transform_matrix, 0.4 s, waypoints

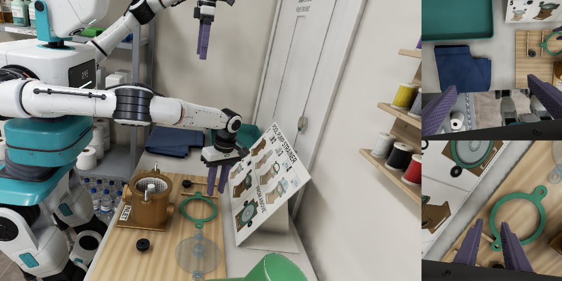R 599 -88 77, -1 5 -100, -87 -49 -2, 32. L 500 240 473, 0 0 -100, 9 -100 0, 128. Base. Camera 490 -868 602, 8 91 -40, 99 -3 14
right matrix: 0.487 -0.873 -0.008 0.599 -0.872 -0.487 0.054 -0.088 -0.051 -0.019 -0.999 0.077; gripper: 0.032
left matrix: 0.996 0.091 0.001 0.500 0.091 -0.996 -0.001 0.240 0.001 0.001 -1.000 0.473; gripper: 0.128
base: 0.000 0.000 0.000

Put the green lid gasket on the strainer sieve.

right matrix: 0.487 -0.873 -0.003 0.600 -0.872 -0.486 0.054 -0.089 -0.048 -0.023 -0.999 0.027
left matrix: 0.996 0.091 0.000 0.500 0.091 -0.996 -0.002 0.240 0.000 0.002 -1.000 0.473
